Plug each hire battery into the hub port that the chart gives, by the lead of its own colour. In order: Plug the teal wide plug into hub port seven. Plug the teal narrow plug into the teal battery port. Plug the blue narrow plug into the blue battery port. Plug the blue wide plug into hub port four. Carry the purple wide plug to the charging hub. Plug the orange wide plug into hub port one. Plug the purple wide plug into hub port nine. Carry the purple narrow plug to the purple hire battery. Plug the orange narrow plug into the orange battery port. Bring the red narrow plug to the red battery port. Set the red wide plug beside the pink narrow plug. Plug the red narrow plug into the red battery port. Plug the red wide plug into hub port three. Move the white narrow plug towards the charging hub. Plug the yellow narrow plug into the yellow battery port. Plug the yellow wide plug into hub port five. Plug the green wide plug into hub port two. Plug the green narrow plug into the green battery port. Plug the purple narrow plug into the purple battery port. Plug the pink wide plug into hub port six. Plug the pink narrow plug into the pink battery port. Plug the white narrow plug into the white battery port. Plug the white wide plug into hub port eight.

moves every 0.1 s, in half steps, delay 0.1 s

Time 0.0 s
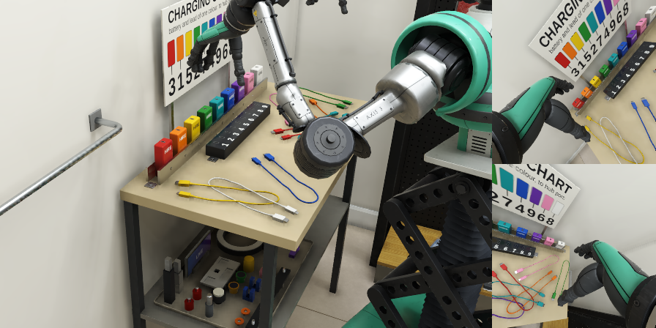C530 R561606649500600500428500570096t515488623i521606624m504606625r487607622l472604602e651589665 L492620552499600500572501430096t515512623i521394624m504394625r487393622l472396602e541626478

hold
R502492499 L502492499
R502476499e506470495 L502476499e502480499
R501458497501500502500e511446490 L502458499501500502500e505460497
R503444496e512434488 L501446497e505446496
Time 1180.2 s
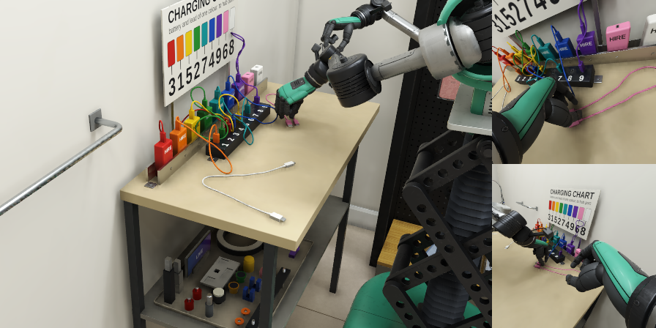C530 R573649681469579446410458490007t515531624i515563626m506544574r490540566l479539560e669643658 L537684637496598521598500518005t515468625i516439625m506456574r490460567l479461559e565620547

L500512500
L499508498
L499506498
hold
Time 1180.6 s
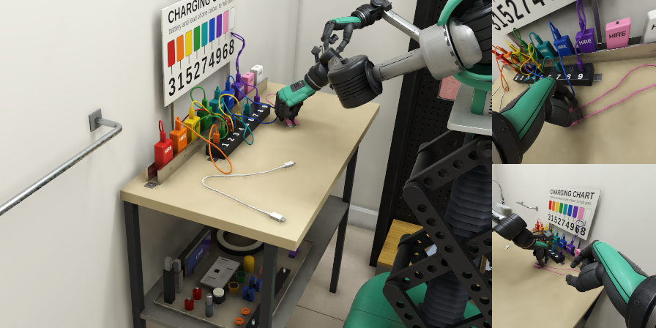C530 R573649681469579446410458490007t515531624i515563626m506544574r490540566l479539560e669643658 L537685637496598521598500518005t515468625i516439625m506456574r490460567l479461559e565621547

hold
L502502499t499495500i500504500
L504502500
Lt500495500i501505500
Lt500494500i501505500
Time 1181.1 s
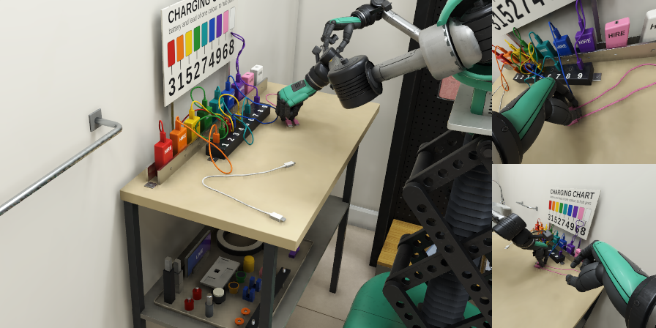C530 R573649681469579446410458490007t515531624i515563626m506544574r490540566l479539560e669643658 L538685637496598521598500518000t515464625i516443625m506456574r490460567l479461559e566621547

Lt500494500i501505500
Lt500494500i501505500
L497502499t499493499i500505499
Lt500495498i500504499
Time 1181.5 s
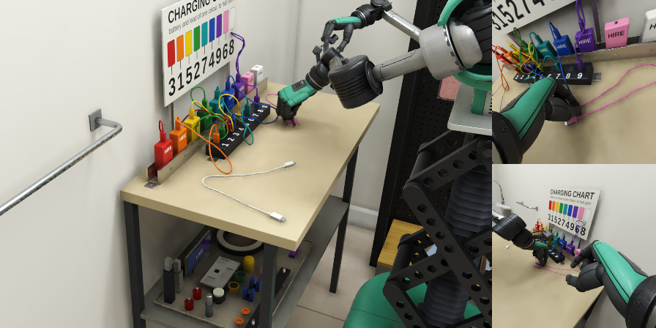C530 R573649681469579446410458490007t515531624i515563626m506544574r490540566l479539560e669643658 L538685637496598521598500518000t515460626i517447626m506456574r490460567l479461559e566621547

Lt500490496i501508497m500500499r500500498l500500499
Lt501489496i502509497m500500497r500500497l500500497
L498502496500502500500r500500497
L497502493500506500500m500500497r500500497l500500498e489494490
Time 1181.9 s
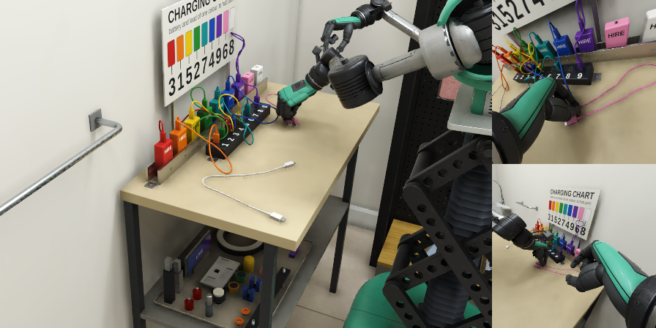C530 R573649681469579446410458490007t515531624i515563626m506544574r490540566l479539560e669643658 L538685637496598521598500518000t515459625i517447626m506456573r490460565l479461558e566621547

L495500489500512500500i501509497m500500497r500500497l500499498
L492500482500522500500m500500497
L492502477500530500500m500500497r500499498
L492502471500534500500l500500499
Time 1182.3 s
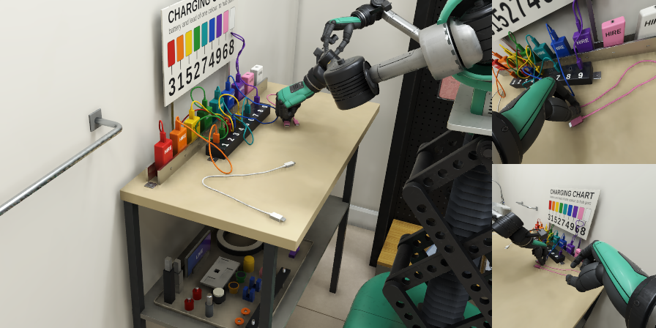C530 R573649681469579446410458490007t515531624i515563626m506544574r490540566l479539560e669643658 L537685634499598521600500506000t516458625i517447626m506456569r490460561l478460555e563620543

L491500469500534500500r500499499
L490500467500534500500
L490502467500534500500
L489502470500532500500e480480450
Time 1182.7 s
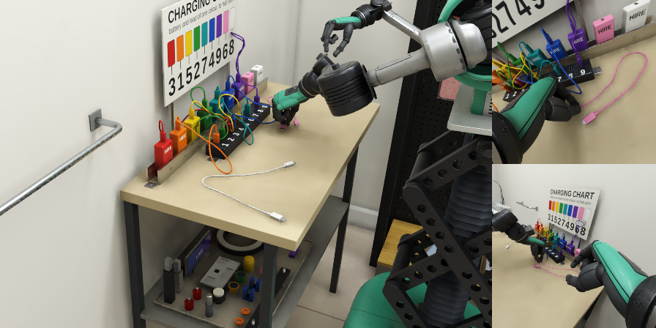C530 R573649681469579446410458490007t515531624i515563626m506544574r490540566l479539560e669643658 L536685629503598521599501484000t516458625i517447626m506456567r490459560l478460554e558619531

L489502470499530498500
L487502471499526498500
L488502473500522500500
L490502478500516500500
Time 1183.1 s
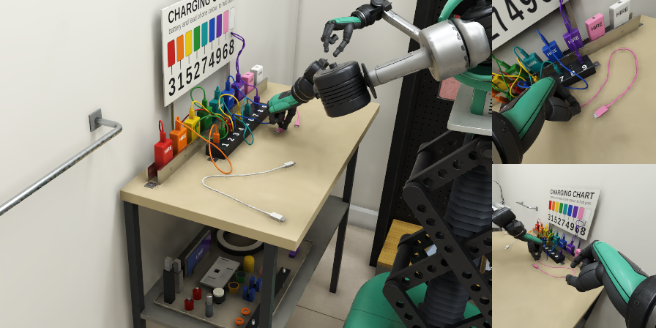C530 R573649681469579446410458490007t515531624i515563626m506544574r490540566l479539560e669643658 L533685622508598519592500461000t516458625i517447626m506456567r490459560l478460554e554615521

L494502485500510500500
L495502493
L497502497500502500500
hold
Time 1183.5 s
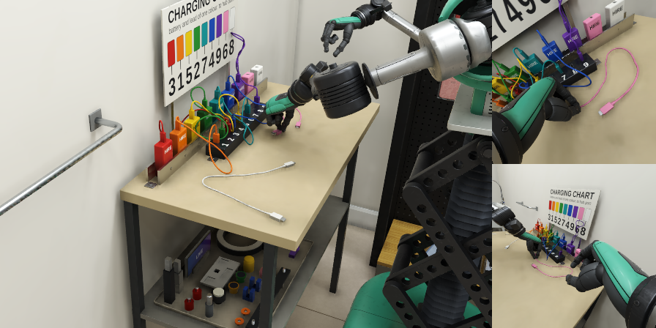C530 R573649681469579446410458490007t515531624i515563626m506544574r490540566l479539560e669643658 L532685619509598519589501455000t516458625i517447626m506456567r490459560l478460554e553614517

hold
hold
hold
hold
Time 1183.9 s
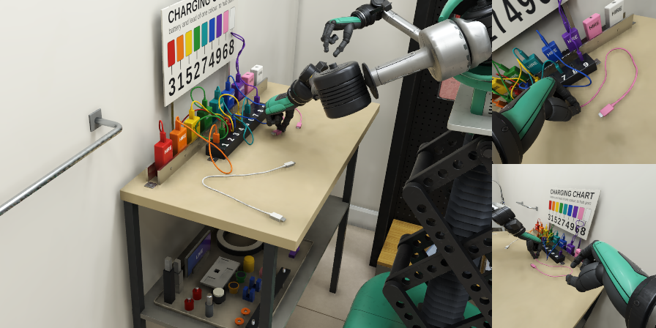C530 R573649681469579446410458490007t515531624i515563626m506544574r490540566l479539560e669643658 L532685619509598519589501454000t516458625i517447626m506456567r490459560l478460554e553614516

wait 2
L500500500t500494498i501507498m500500501l501500500
L500498500t499501499i500500499m500500503r500500502l501500502
L498496501t499510500i499492500m500500506r500500504l501502503
Lt499512500i498487500m500500506l501502503
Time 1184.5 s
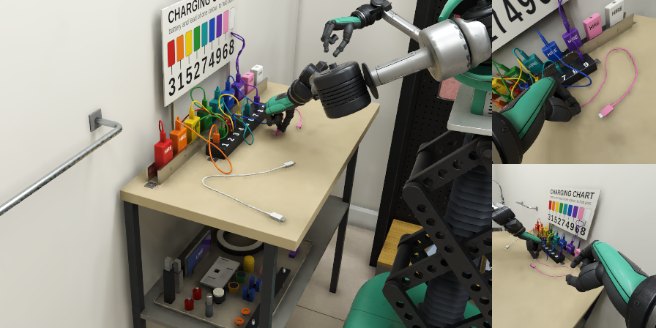C530 R573649681469579446410458490007t515531624i515563626m506544574r490540566l479539560e669643658 L532685619509598519589501455000t516459624i517448626m506456569r490459561l479460555e553614516

Lt499511500i498487498l500501503
Lt500505500i499494499r500500502
hold
Ll500499501
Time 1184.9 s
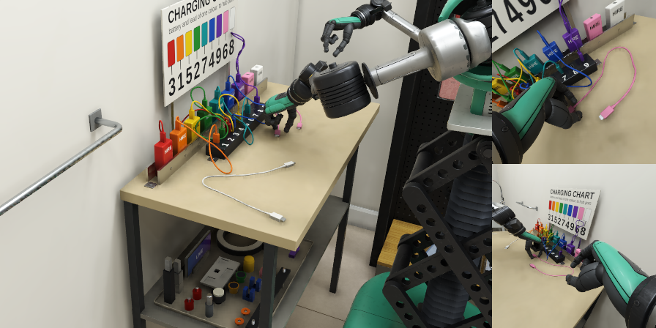C530 R573649681469579446410458490007t515531624i515563626m506544574r490540566l479539560e669643658 L532685619509598519589501455009t515470624i515436625m506456574r490459565l479462559e553613517

Lr500501501
hold
hold
L500490500t500504500i500497500
L502476499
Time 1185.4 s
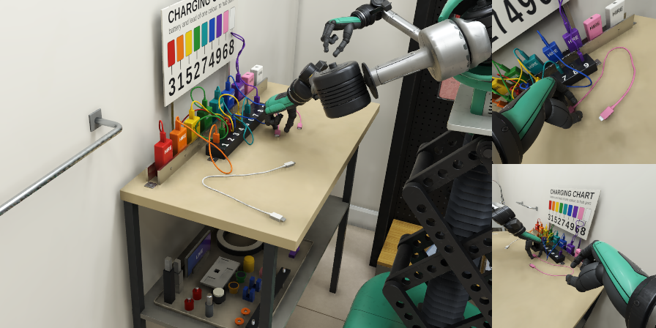C530 R573649681469579446410458490007t515531624i515563626m506544574r490540566l479539560e669643658 L532685619509598519589500455009t515470624i515436625m506456574r490460566l479461560e553613517

L503462501495500502500t500503500
L503456501489498505500
L505456507482498508500e489470529
L508460508474496511500
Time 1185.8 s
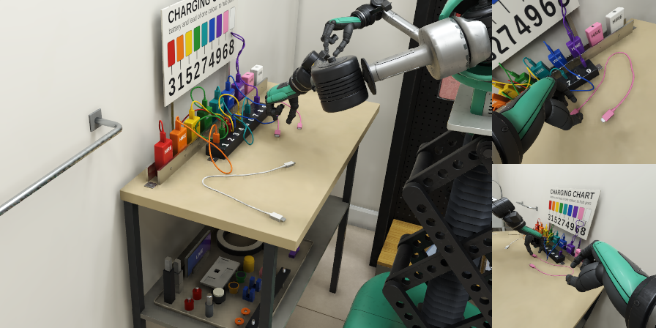C530 R573649681469579446410458490007t515531624i515563626m506544574r490540566l479539560e669643658 L532677619506599514590501456014t515474624i515433625m506456574r490460566l479461560e552611517

L510462509469496514500
L510464509469496514500
L508464509469498514500
L509466507469498514500
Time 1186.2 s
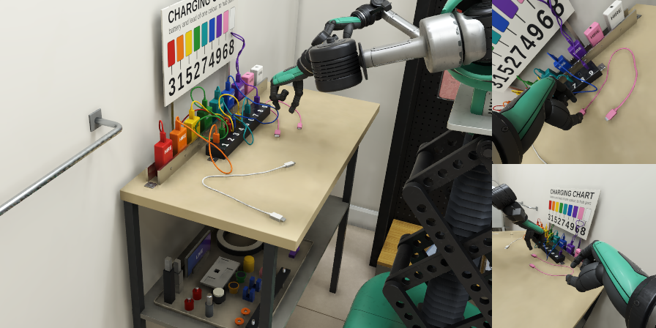C530 R573649681469579446410458490007t515531624i515563626m506544574r490540566l479539560e669643658 L534669620497600493591500458014t515474624i515433625m506456574r490460566l479461560e551605528

L507472506475498513500
L506480504484498509500
L503490501491498504500
hold
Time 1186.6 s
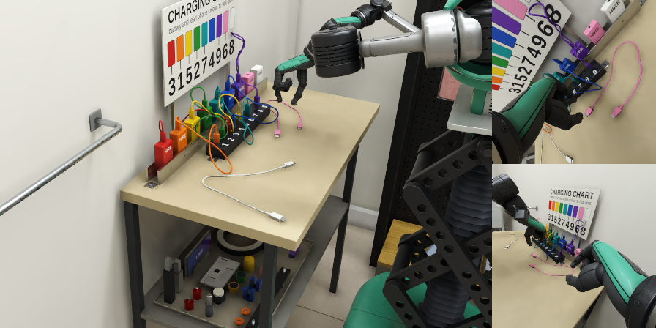C530 R573649681469579446410458490007t515531624i515563626m506544574r490540566l479539560e669643658 L535664621490597477591500459014t515474624i515433625m506456574r490460566l479461560e552601537

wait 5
L500500500
hold
hold
L497500499498496501500
L494502496495492502500
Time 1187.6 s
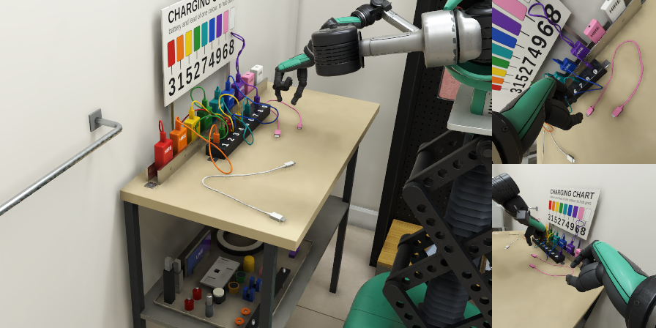C530 R573649681469579446410458490007t515531624i515563626m506544574r490540566l479539560e669643658 L535664621490597476592500460014t515474624i515433625m506456574r490460566l479461560e552601538

L491502493489486505500
L487504490483482505500e512494536
L484506489481478506500e516494546
L483508490481476506500
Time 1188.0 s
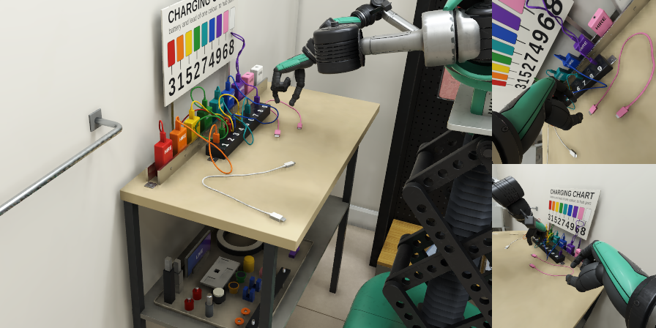C530 R573649681469579446410458490007t515531624i515563626m506544574r490540566l479539560e669643658 L533664619490594468595500468014t515474624i515433625m506456574r490460566l479461560e554601543

L487516490483478505500
L490526491486482502500
L496536495490488502500
L497540499495494502500
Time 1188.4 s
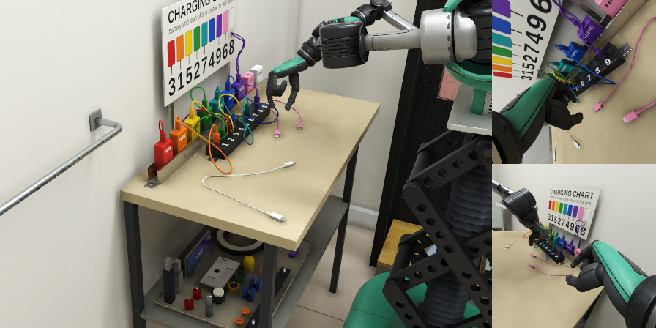C530 R573649681469579446410458490007t515531624i515563626m506544574r490540566l479539560e669643658 L530668617493589455599499484014t515474624i515433625m506456574r490460566l479461560e558602551

L500534500496498502500e517528510
L500520500498498501500e513526505
L502510499
L500504500
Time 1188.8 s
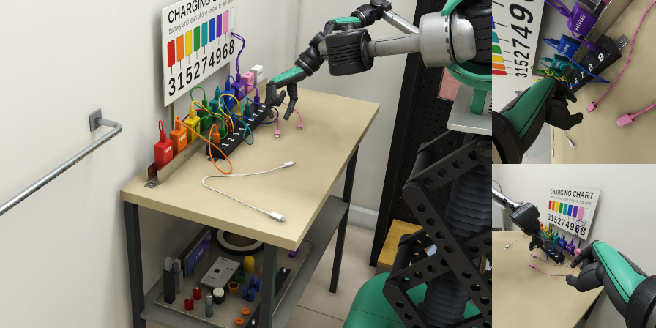C530 R573649681469579446410458490007t515531624i515563626m506544574r490540566l479539560e669643658 L530674616494588452599500487014t515474624i515433625m506456574r490460566l479461560e562607554

hold
hold
hold
L500506500
L500516500e510516502
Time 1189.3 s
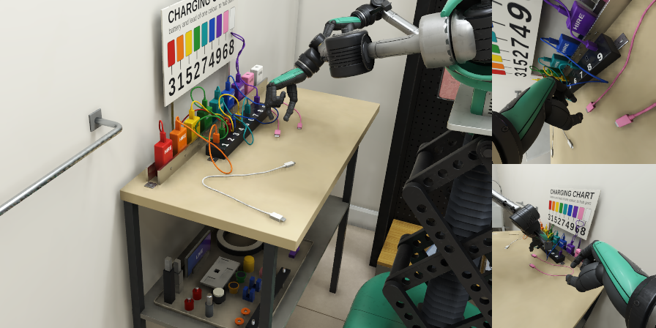C530 R573649681469579446410458490007t515531624i515563626m506544574r490540566l479539560e669643658 L530675616494588452599500488014t515474624i515433625m506456574r490460566l479461560e562608554

L502528499498498501500e518528505
L502536499
L502534499
L500524500
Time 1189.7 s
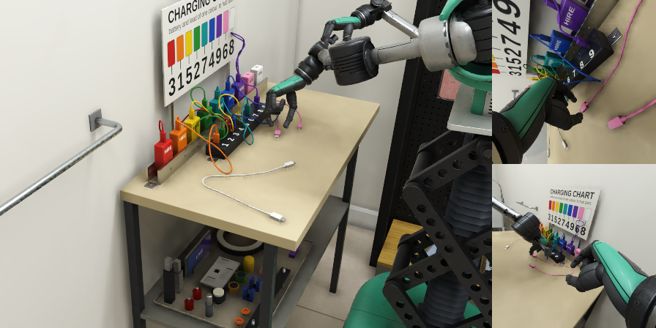C530 R573649681469579446410458490007t515531624i515563626m506544574r490540566l479539560e669643658 L530681616494587451599500489014t515474624i515433625m506456574r490460566l479461560e565612555

L500518500500500500500e514518503
L500514500e513518501
L502510499e509512500
L500506500
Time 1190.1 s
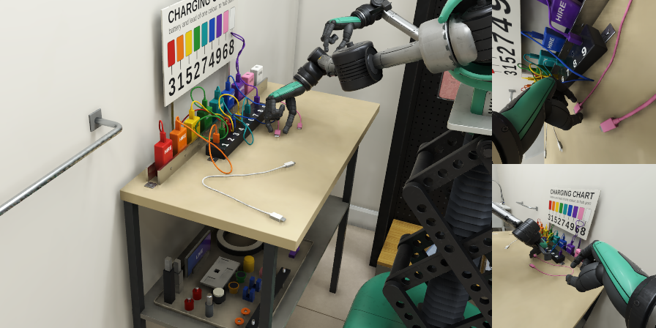C530 R573649681469579447410458490007t515531624i515563626m506544574r490540566l479539560e669643658 L530685616495587451599500489014t515474624i515433625m506456574r490460566l479461560e568615556

L500504500
hold
hold
L499502498t501494500i500504500
L499500498
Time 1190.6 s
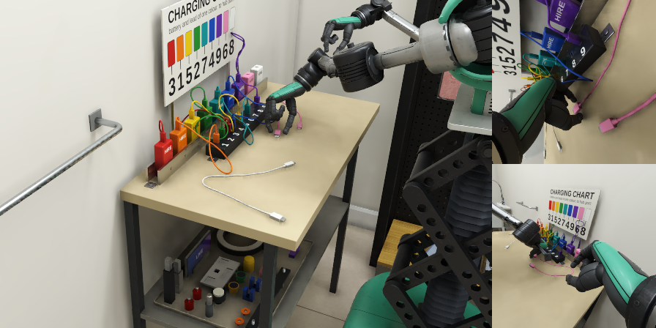C530 R573649681469579446410458490007t515531624i515563626m506544574r490540566l479539560e669643658 L530685617494587451599500489014t514474624i515433625m506456574r490460566l479461560e568616557

hold
Lt501495500i501504500
Li500504500
Lt500495500i500504500
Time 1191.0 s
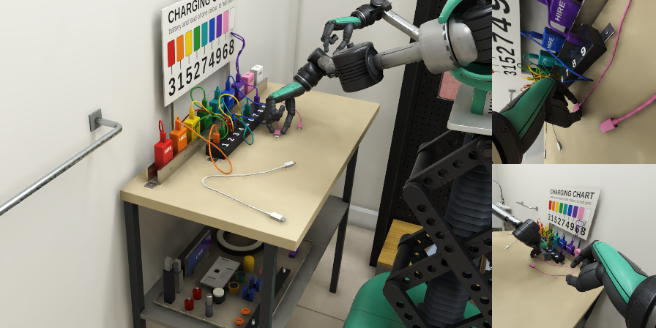C530 R573649681469579446410458490007t515531624i515563626m506544574r490540566l479539560e669643658 L530685616494587451599500489006t515468624i515437625m506456574r490460566l479461560e568616556

L499500498500502500500t500499500i500501500
L497498493500512500500t501496499i501504499m500500499r500499499l500500499
L493494488500524500500m500500497r500500497l500500497
L492494486500530500500t501494499i501505499
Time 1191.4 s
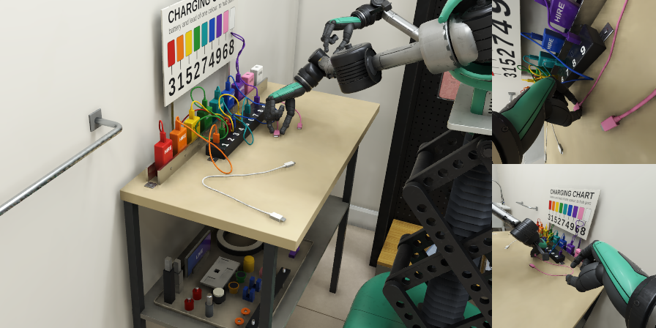C530 R573649681469579446410458490007t515531624i515563626m506544574r490540566l479539560e669643658 L529685616491587451598500483004t515466625i516438626m507456574r490460566l479461559e567616555

L491496484500530500500m500500497r500500497l500500497
L491498484500530500500m500500497
L492500486500530500500r500499498l500499499
L492502486502530499500
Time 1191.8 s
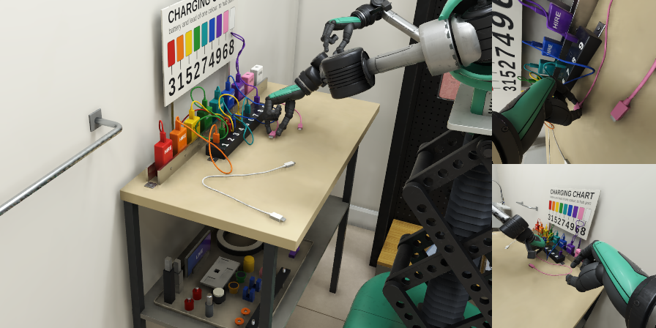C530 R573649681469579446410458490007t515531624i515563626m506544574r490540566l479539560e669643658 L527684613481587454592500461003t515466625i516438626m507456570r490460562l478461556e561615545

L492504486498528501500
L496504491487518506500e493490499
L500502500477506512500
L502502505470500517500
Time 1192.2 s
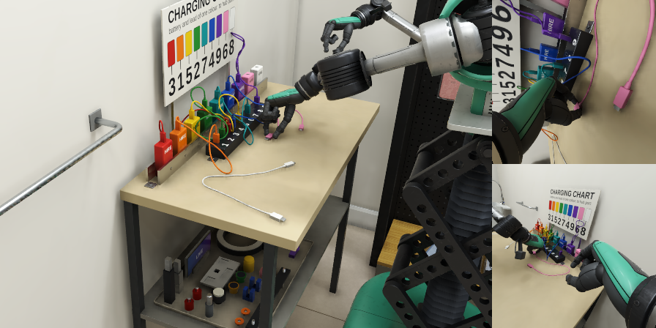C530 R573649681469579446410458490007t515531624i515563626m506544574r490540566l479539560e669643658 L525685610472585455585500447003t515466625i516438626m507456569r490459561l478460555e557614539

L503504507469500520500
L502504505469500520500
L503504503473500518500
L503502503483500512500
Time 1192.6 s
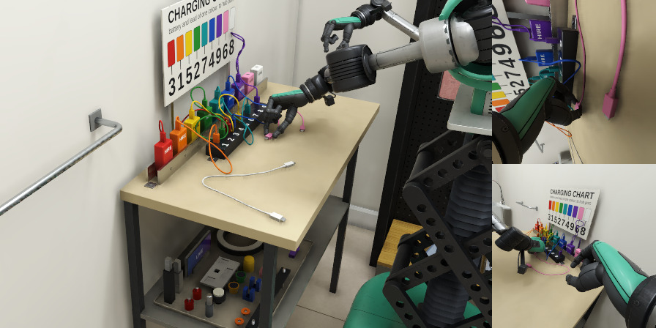C530 R573649681469579446410458490007t515531624i515563626m506544574r490540566l479539560e669643658 L526685611461567437585500447003t515466625i516438626m507456569r490459561l478460555e563615550

hold
hold
L499500498
hold
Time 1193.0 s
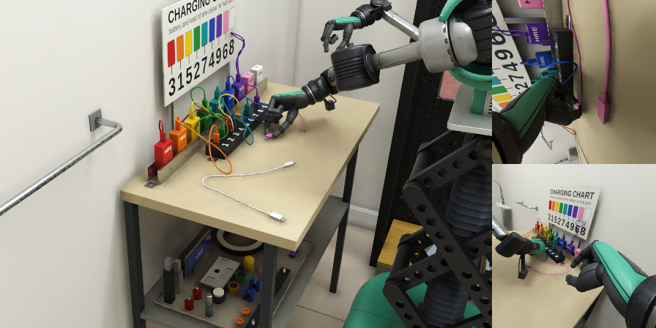C530 R573649681469579446410458490007t515531624i515563626m506544574r490540566l479539560e669643658 L526685611458562433585500447003t515466625i516438626m507456569r490459561l478460555e566616554

hold
Lt500498499i500503499
Lt501500500i500501500
Lt500501500i500499500
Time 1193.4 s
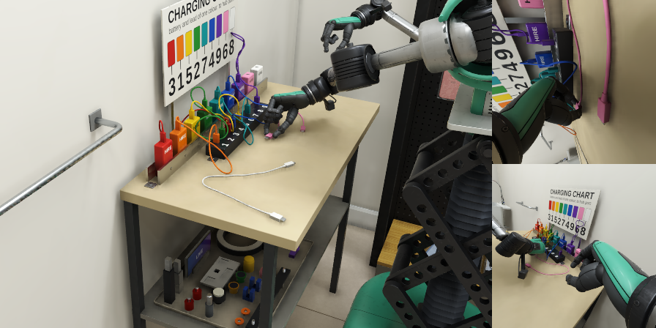C530 R573649681469579446410458490007t515531624i515563626m506544574r490540566l479539560e669643658 L526685611458562433585500447004t515466625i516438626m507456569r490459561l478460555e566616554

Lt500501500i500498500
Lt500502500i500497500
Lt500503500i500497500
Lt500504500m500500501r500500501l500500501
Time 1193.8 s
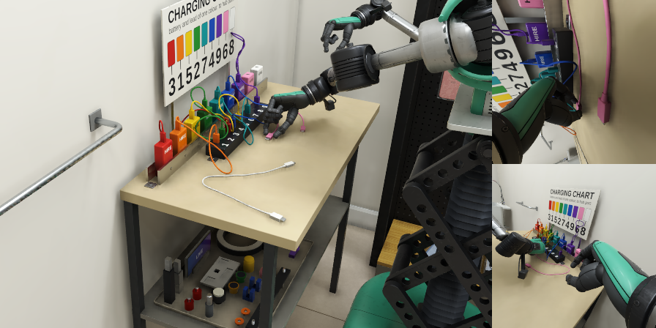C530 R573649681469579446410458490007t515531624i515563626m506544574r490540566l479539560e669643658 L526685611458562434585500447007t515468625i516436626m507456569r490459561l478460555e566616554

Lt500502500i499500500m500500502r500500502l500500502
Li499501500
Lt500500499m500500502r500500502l500500502
Lm500500502r500500502
hold
Lm499500502r500501502l501501501
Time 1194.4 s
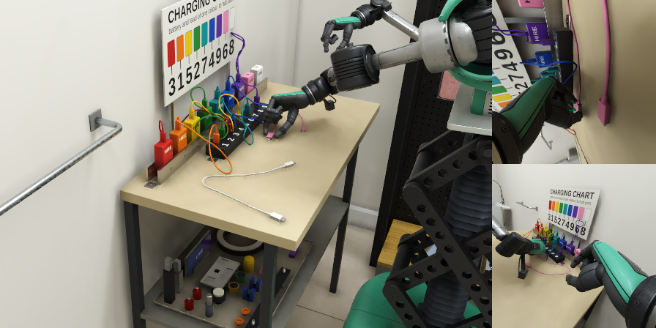C530 R573649681469579446410458490007t515531624i515563626m506544574r490540566l479539560e669643658 L526685611458562434585500447010t515471624i515435626m507456572r490459564l478460558e566616554

Ll501501501
hold
L500502500m500500501
L500504500e505512496
L500506500e508518494
L499508498e509516496
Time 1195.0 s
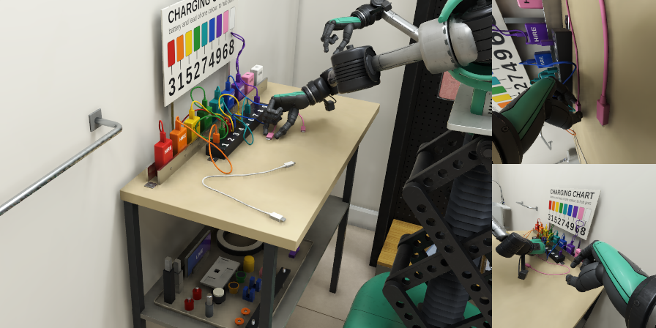C530 R573649681469579446410458490007t515531624i515563626m506544574r490540566l479539560e669643658 L526686611458562434585500447010t515471624i515435626m506456574r491460566l479461559e566617554

L499508498t500499500i500501499e505510498
hold
hold
Lt501500500
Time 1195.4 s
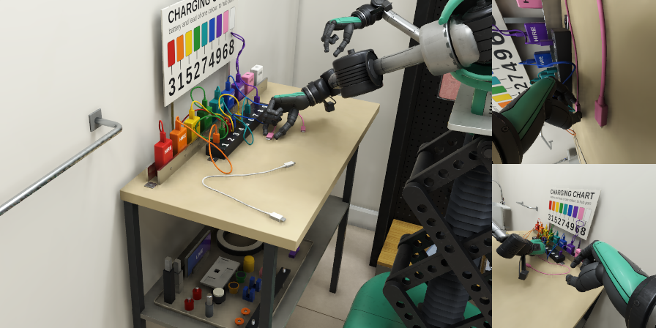C530 R573649681469579446410458490007t515531624i515563626m506544574r490540566l479539560e669643658 L526686611458562433585501447009t514470624i515436625m506456574r491460566l479461559e568619553

Lt502497499i501504499m500500498r499499498l500500499
Lt502490498i502510498m500500497l500500498
Lt503482494i503518494m500500497r500500497l500500497
Lt503477491i504525490m500500497r500500497
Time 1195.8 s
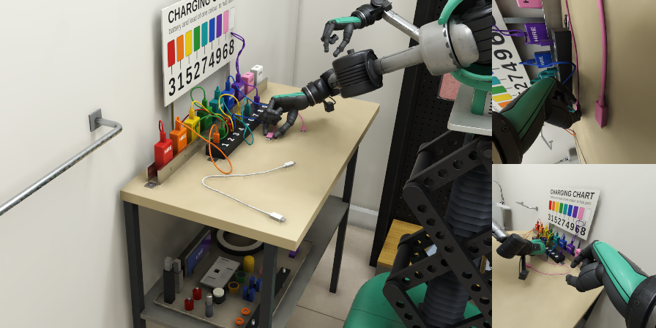C530 R573649681469579446410458490007t515531624i515563626m506544574r490540566l479539560e669643658 L525686611458562434585501447004t515466623i515437625m506456572r490459564l479461558e568619553

Lt503480492m500500497r500500497l501499498
L504502498i505525490m500500497r500500497l501499498
L504492498m500500497r500500497l501499498
L502484499t503480492m500500497l500500498e495502489
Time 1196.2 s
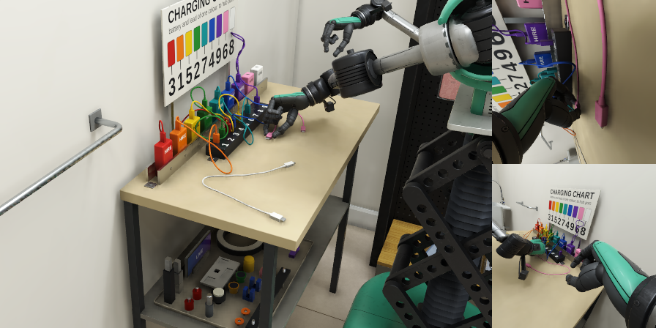C530 R573649681469579446410458490007t515531624i515563626m506544574r490540566l479539560e669643658 L526686611458562434585500447002t515465623i515439625m506456569r490460561l479460555e567619553

L499478498t503481493i504520492m500500497r500499497l500500498e497504488
L502476499t502488496i502511496m500500497l500500498e495500489
L500472500t501491498i501508498m500500497r500499498l500499498
L500476500m500500497
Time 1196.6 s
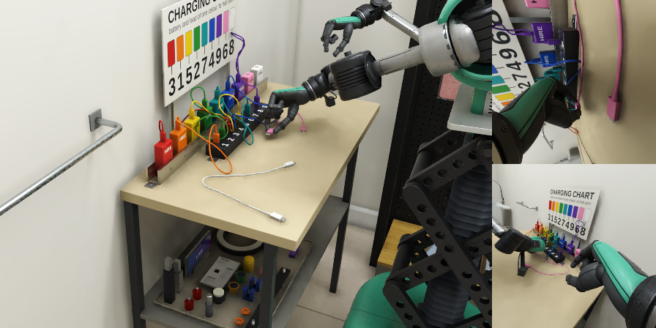C530 R573649681469579447410458490007t515531624i515563626m506544574r490540566l479539560e669643658 L526682611458562434585500447003t515466623i516440625m506455565r490459557l479460552e566619551

L500486500m500499498r500499499l500499499
Lt502489497i502511497
hold
Lr499499499
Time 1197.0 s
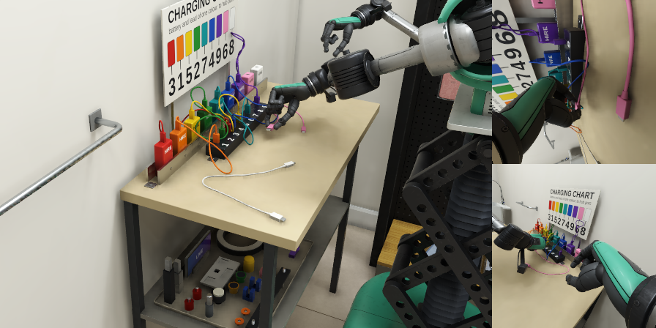C530 R573649681469579446410458490007t515531624i515563626m506544574r490540566l479539560e669643658 L526679611458562434585500447004t515466624i516440625m506455562r490458556l478458551e565618550

hold
hold
Rt500495500i500504500 L499484498504500498500
L499466498507500497500
L496446500514498492500
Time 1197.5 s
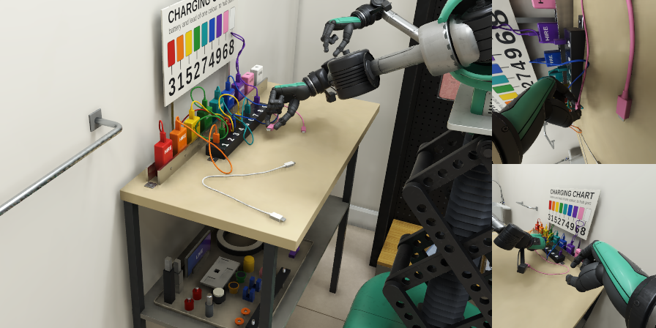C530 R573649681469579446410458490009t515530624i515564626m506544574r490540566l479539560e669643658 L526678611459563434585500447004t515466624i516440625m506455562r490457556l478458551e564618550

L494438501521496489500
L486444504527496486500t502487496i501512496
L481460506530496485500t502488496i501511496
L475472509534496483500
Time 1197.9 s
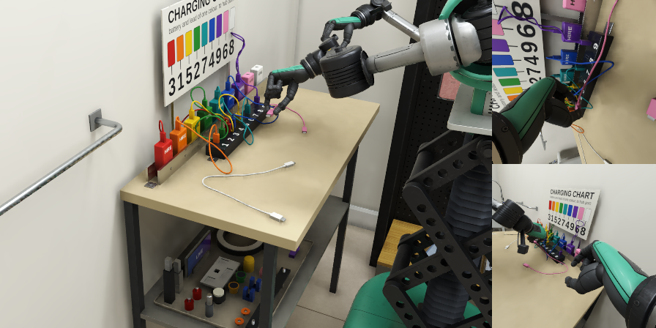C530 R573649681469579446410458490014t515526624i516567626m506544574r490540566l479539560e669643658 L524667612465574443586501449004t515466624i516440625m506455562r490457556l478458551e559614543

L475480509534496483500e483494462
L475484509535496485500e486496463
L475484509535496485500
R497502497497502499500 L474482509535496485500
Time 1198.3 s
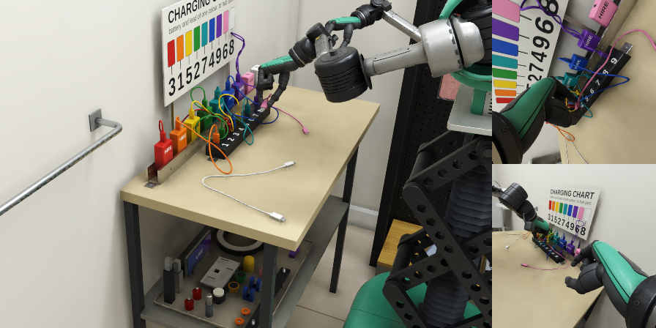C530 R573649681469579446410458490014t515526624i516567626m506544574r490540566l479539560e669643658 L520663614476590463587504452004t515466624i516440625m506455562r490457556l478458551e555613535

R492506492490504498500 L475484507535498485500
R485512487482506495500 L475486507536498487500
R479516481474508491500 L475486507537498486500
R475518478472510490500 L475486509537498486500
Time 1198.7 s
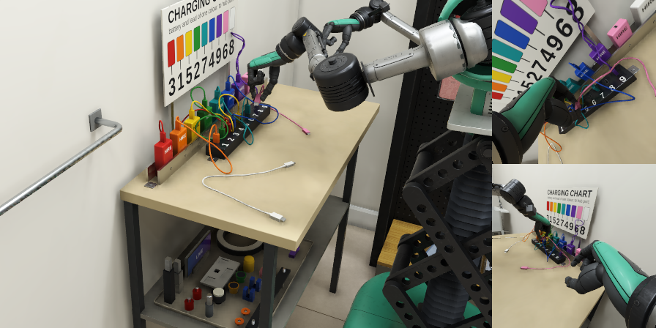C530 R571650679469575442409460496014t515526624i516567626m506544574r490540566l479539560e668644657 L515660617487598487589506455004t515466624i516440625m506455562r490457556l478458551e554614527

R474520476469512489500 L473486508536498487500
R475522474467512490500 L475486507536498487500e502504469
R475522474467512490500 L475486507536498487500
R474522474469512489500 L475486509536498487500
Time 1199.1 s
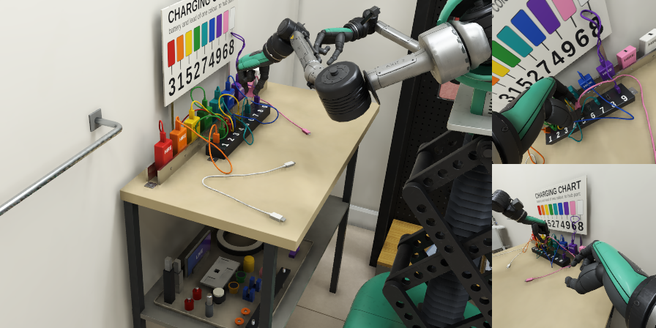C530 R566654674469563429406467511014t515526624i516567626m506544574r490540566l479539560e665646653 L510657620497599513590509458004t515466624i516440625m506455562r490457556l478458551e555616520

R474524474468510488500 L475490507536498488500t502487496i502512496
R474522476467512490500 L475492509536498488500t502488497i501511497
R476522475467512490500 L479498507535498489500t502487496i502512496
R475524474469512489500 L485508505526500491500t502488497i502511497
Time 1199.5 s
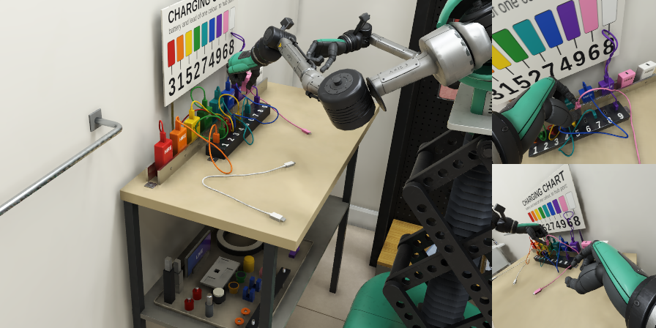C530 R560658668467547418406479526014t515526624i516567626m506544574r490540566l479539560e662648648 L504654622505592539592511462004t515466624i516440625m506455562r490457556l478458551e556619515

R475522474469512489500 L490520502519500494500t502489496
R476522475469512489500 L494524501512500497500
R479520476472510490500 L498522501508500499500
R484514483480508494500 L500512500
